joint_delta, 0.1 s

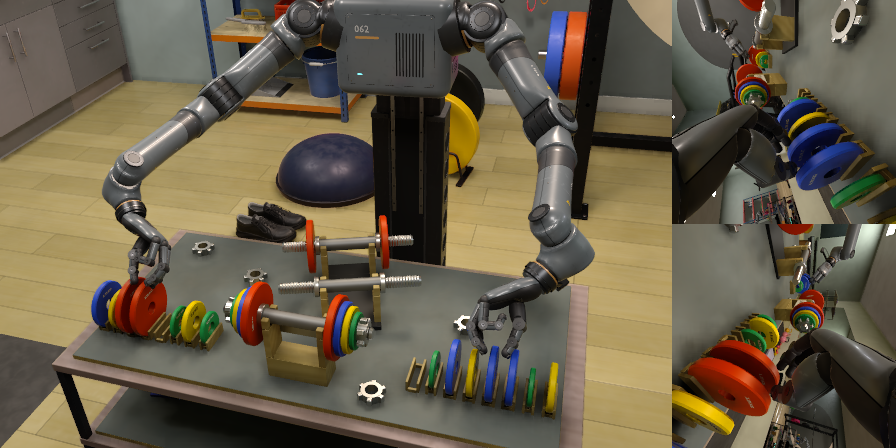R joints 35 46 -15 54 103 -56 -132, 722 -396 894, 77 1 -64, 1 100 2, 23, tips 17 27 123, 25 67 124, 6 67 125, -13 40 67. L joints 38 42 -22 54 102 -50 -130, 739 331 871, 76 -2 -64, 2 100 0, 24, tips 17 -27 123, 25 -67 124, 6 -67 124, -13 -41 66. Torso joints 707. Base. Camera 1695 380 1727, -80 -28 -53, -29 95 -6

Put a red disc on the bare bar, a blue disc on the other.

R505487502478499500482501t500500500i500500500m500500500r500500501 L507483505465502497472501t500500500i500500500r500500500 B500500500
